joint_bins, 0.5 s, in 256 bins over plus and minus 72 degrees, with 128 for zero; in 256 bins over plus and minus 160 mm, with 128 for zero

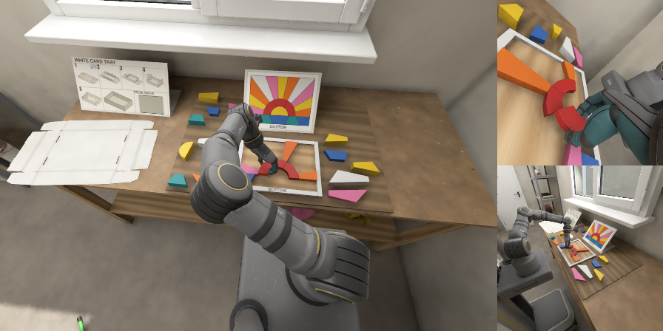R joints -77 64 -65 94 32 87 128, 385 139 58, 0 0 -100, -58 -81 0, 30, tips 13 18 104, 17 60 105, 4 62 105. Torso joints 476. Base. Camera 7 166 692, 51 5 -86, 10 -100 0

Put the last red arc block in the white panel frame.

130 130 130 126 129 127 129 47 128 128 128 128 128 128 128 128 128 128 128 128 128
